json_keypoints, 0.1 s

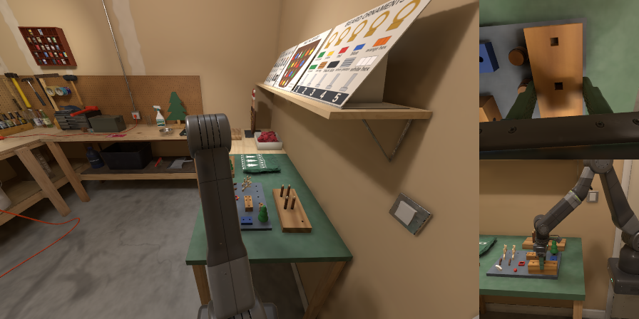R 540 74 64, 0 0 -100, -1 100 0, 58. Base. Camera -77 -1 693, 88 -2 -47, -2 -100 0
{"arm": {"points": [540.0, 73.3, 184.2, 540.8, 34.9, 64.0, 540.0, 112.7, 64.3]}, "base": [0.0, 0.0, 0.000]}

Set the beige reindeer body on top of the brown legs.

{"arm": {"points": [540.2, 73.7, 186.4, 540.8, 40.3, 66.3, 540.1, 108.1, 66.5]}}
